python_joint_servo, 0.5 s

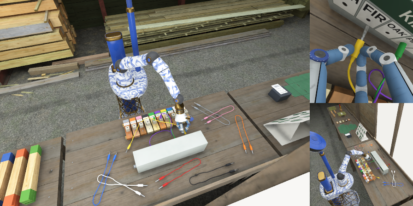R joints -47 56 -21 80 -8 20 134, 656 303 60, 54 -1 -84, 2 -100 2, 6, tips 0 -23 146, 7 1 148, -3 1 145. Torso joints 578. Base. Camera 1153 -43 1092, -61 17 -77, 31 95 -3
arm.servo_j([-0.816, 0.972, -0.370, 1.394, -0.134, 0.355, 2.335])
arm.gripper.move(0.006)
arm.move_thumb(0.000, -0.023, 0.146)
arm.move_index(0.007, 0.001, 0.148)
arm.move_middle(-0.003, 0.001, 0.145)
torso.move(0.578)
base.move(0.000, 0.000, 0.000)

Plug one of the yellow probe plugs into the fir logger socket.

arm.servo_j([-0.773, 1.007, -0.332, 1.275, -0.110, 0.473, 2.316])
arm.gripper.move(0.011)
arm.move_thumb(0.000, -0.010, 0.141)
arm.move_index(-0.014, -0.008, 0.134)
arm.move_middle(0.012, -0.008, 0.134)
